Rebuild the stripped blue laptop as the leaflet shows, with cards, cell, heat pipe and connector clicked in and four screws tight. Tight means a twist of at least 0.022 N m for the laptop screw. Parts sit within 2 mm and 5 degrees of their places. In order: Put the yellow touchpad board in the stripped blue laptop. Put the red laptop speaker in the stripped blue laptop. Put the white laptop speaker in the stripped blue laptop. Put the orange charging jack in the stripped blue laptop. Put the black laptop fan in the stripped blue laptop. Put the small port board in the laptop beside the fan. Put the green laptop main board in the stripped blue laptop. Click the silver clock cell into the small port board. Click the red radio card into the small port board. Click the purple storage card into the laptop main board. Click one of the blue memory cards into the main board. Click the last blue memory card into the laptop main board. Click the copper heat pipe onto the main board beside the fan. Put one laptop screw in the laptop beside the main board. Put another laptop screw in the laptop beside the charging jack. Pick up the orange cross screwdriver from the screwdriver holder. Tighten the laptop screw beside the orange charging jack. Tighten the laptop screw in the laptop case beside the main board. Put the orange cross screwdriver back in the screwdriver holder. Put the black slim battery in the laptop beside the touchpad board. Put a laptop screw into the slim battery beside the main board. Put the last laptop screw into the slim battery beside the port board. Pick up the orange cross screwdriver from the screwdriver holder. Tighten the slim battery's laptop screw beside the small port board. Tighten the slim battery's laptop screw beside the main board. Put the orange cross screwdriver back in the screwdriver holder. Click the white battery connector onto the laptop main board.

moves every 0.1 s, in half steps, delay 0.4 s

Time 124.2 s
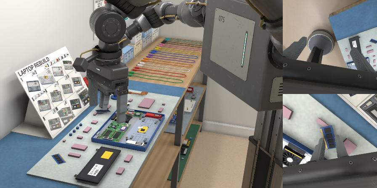C521 R465683666487599492447500585026e520575682 L484599473500600500438500578110e536498448

R502500500502500500474
hold
hold
hold
hold
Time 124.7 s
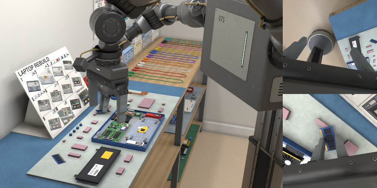C521 R464685666487599492447500585026e520576682 L484599473500600500438500578110e536498448

hold
hold
hold
R500484500
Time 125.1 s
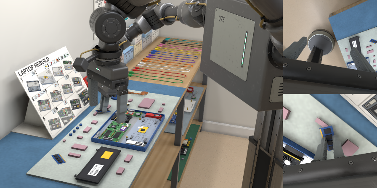C521 R465685666487599493447499585015e520576682 L484599473500600500438500578110e536498448

R500466496498504500500
R501448484498518502500
R505444466498536502500
R509460445496564500500
R512482425492588499500
R515498411492604497500e477516486
R516500407492612497500e466528477
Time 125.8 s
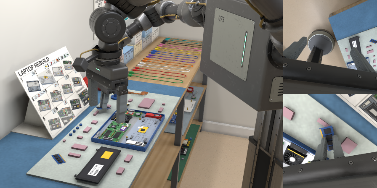C521 R465680665486599492451500587015e521572683 L484599473500600500438500578110e536498448

R516500403490614495500
R520502403491614493500
R518500401491616493500
R518500403491614491500
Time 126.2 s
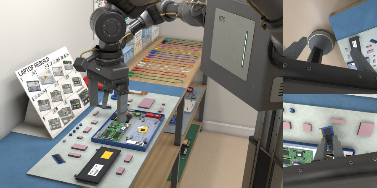C521 R467674651483599497504503600015e520571683 L484599473500600500438500578110e536498448

R520502401489614489500e437536437
R520504403489612487500e431510436
R519510413491598489500e437496441
R516516429491582489500e452500450
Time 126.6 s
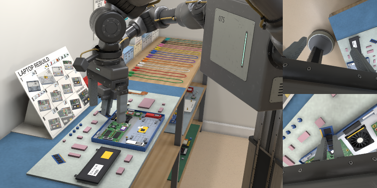C521 R470674632487599503574508567015e511580675 L484599473500600500438500578110e536498448

R512522455495554492500
R506520476496528496500
R505512492498510498500
hold
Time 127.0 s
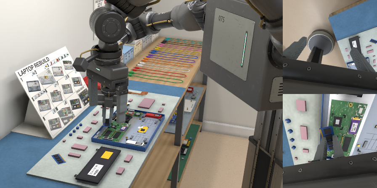C521 R474675613496600502600504498015e498585663 L484599473500600500438500578110e536498448

R500500500
hold
hold
R498504500
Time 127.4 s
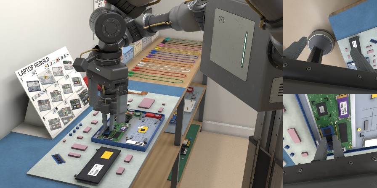C521 R476679606500600500596500473015e495587659 L484599473500600500438500578110e536498448

R498510502500502502500
R500514502
R500514504500502500500
R500512502
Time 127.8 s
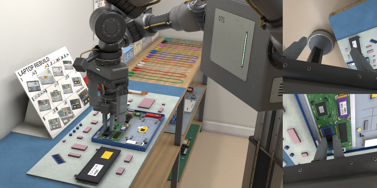C521 R476679606501600500596499473015e495587659 L484599472500600500438500578110e536498448

R500512500
R500510500
R500508500
hold
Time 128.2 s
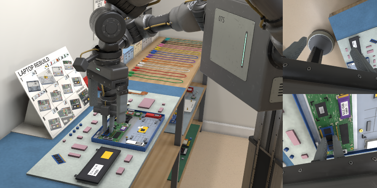C521 R475681607500600500596500472015e495588659 L484599473500600500438500578110e536498448

hold
R500504500
R500502500
hold
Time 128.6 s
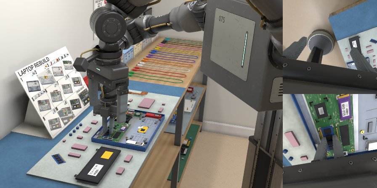C521 R475683607500600500596500471015e495588658 L484599472500600500438500578110e536498448

hold
R500500500
R500498500500500500514
R500498500500500500507
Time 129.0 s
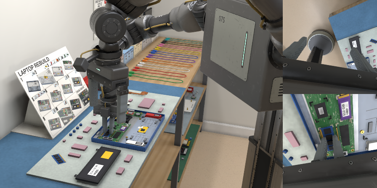C521 R475683607500600500596500471015e495588658 L484599473500600500438500578110e536498448

hold
hold
hold
hold
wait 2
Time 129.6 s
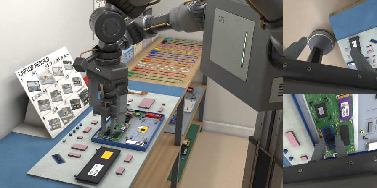C521 R475683607500600500596500471029e495588658 L484599473500600500438500578110e536498448

R500496500
R500488500
R500478500
R498468498
R491466487500494500500
R478468472500486500504e474478478
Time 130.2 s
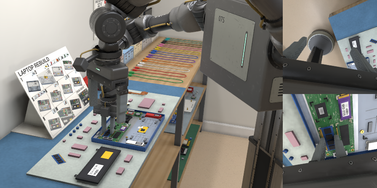C521 R475682607500600500596500471022e495588658 L484599473500600500438500578110e536498448

R458480446500472500500e452476448
R434492424500460500500e438482421
R419500407500452500500e428482394
R412500400500448500500e435486386
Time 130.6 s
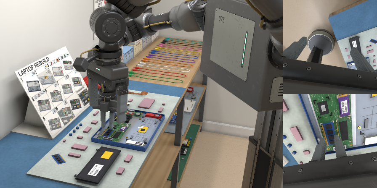C521 R474676606500600500596500474022e495586659 L484599473500600500438500578110e536498448

R408498396500446502500e442490377
R410498396500446500500
R412500400502446502500
R417504407502450502500
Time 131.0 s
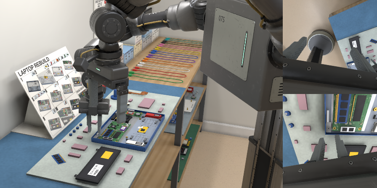C521 R461675591500600500600500501026e483582645 L484599473500600500438500578110e536498448

R434516424500460502500
R452528444500472502500
R476532472500484502500
R493526491
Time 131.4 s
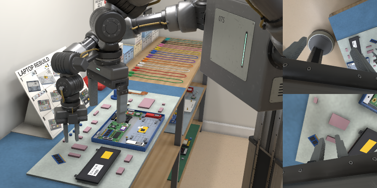C521 R443675570500600500592500538026e473580619 L484599473500600500438500578110e536498448

R500514502
R500506502
hold
hold
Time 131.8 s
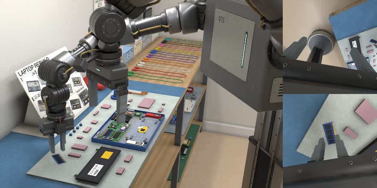C521 R434679560500600500584500554026e472582599 L484599472500600500438500578110e536498448

hold
hold
hold
R502504500
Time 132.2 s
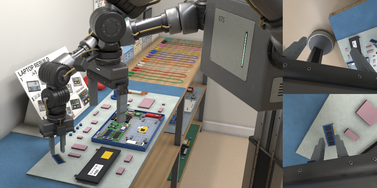C521 R434681561499600500584500554026e472583599 L484599473500600500438500578110e536498448

R502510500
R502520498
R500526498500500498500
R500524500
R500516500
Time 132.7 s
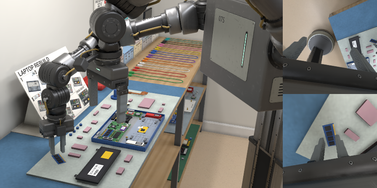C521 R434681561499600500584500554026e472583599 L484599473500600500438500578110e536498448

R502508500
hold
R500500500
R500500500500500500474
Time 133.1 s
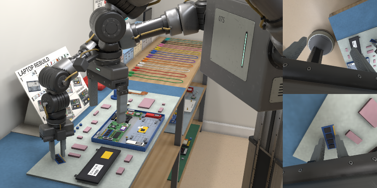C521 R434685560500600500584500554026e473586596 L484599472500600500438500578110e536498448

hold
R500500500
hold
hold
